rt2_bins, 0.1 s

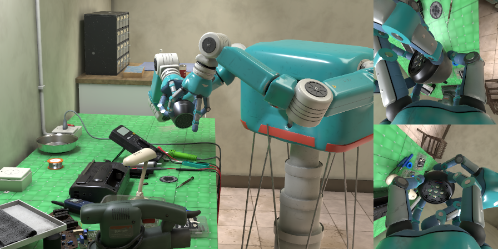R 478 -102 250, 40 79 -47, 58 18 79, 63, tips 0 -36 123, 38 0 123, 0 40 123, -39 0 123. L 495 -69 237, 20 -31 -93, -90 30 -30, 59, tips 0 36 122, 98 0 107, 0 -36 122, -84 0 118. Camera 1438 967 572, -66 -71 -25, -74 67 2

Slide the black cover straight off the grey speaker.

0 127 127 129 128 128 128 158 128 128 128 128 128 128 128 128 128 128 128 128 128 128 128 128 128 128 169 128 128 128 128 128 128 128 128 128 128 128 128
